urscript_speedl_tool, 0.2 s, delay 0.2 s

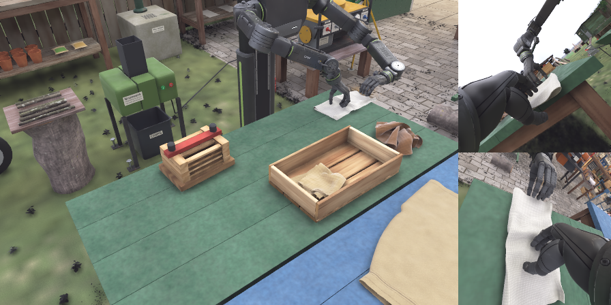R 419 840 1438, -20 98 0, 98 20 2, 33, tips 12 17 104, 18 62 105, 3 63 105, -11 63 102, -24 65 92. L 568 853 1527, -58 71 -40, 58 70 41, 44, tips 13 -11 104, 18 -67 105, 3 -68 105, -10 -68 102, -23 -69 91. Base. Camera 858, -4 60 80, 100 6 0

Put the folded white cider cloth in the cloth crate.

speedl(in_tool([0.000, 0.000, 0.000, 0.00, 0.00, 0.00]), a=5) # right
rq_move(140) # right
set_thumb([0.000, 0.000, 0.000]) # right
set_index([0.000, 0.000, 0.000]) # right
set_middle([0.000, 0.000, 0.000]) # right
set_ring([0.000, 0.000, 0.000]) # right
set_little([0.000, 0.000, 0.000]) # right
speedl(in_tool([-0.005, -0.008, 0.011, 0.00, 0.00, 0.00]), a=5) # left
rq_move(115) # left
set_thumb([0.000, 0.000, 0.000]) # left
set_index([0.000, 0.000, 0.000]) # left
set_middle([0.000, 0.000, 0.000]) # left
set_ring([0.000, 0.000, 0.000]) # left
set_little([0.000, 0.000, 0.000]) # left
set_base([0.000, 0.000, 0.00])
